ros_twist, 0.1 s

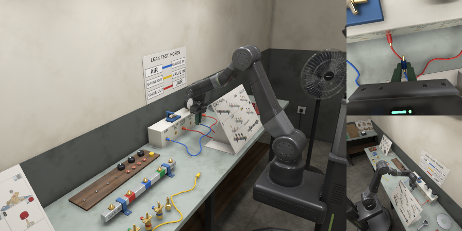R 605 -116 95, 9 -6 -99, -7 -100 6, 13. Base. Camera -152 1134 742, 56 -74 -38, -81 -59 -5

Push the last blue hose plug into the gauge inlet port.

twist: {linear: {x: 0.066, y: -0.140, z: -0.096}, angular: {x: 0.13, y: 0.05, z: 0.15}}
gripper: {position: 0.000}
cmd_vel: {linear: {x: 0.000, y: 0.000}, angular: {z: 0.00}}
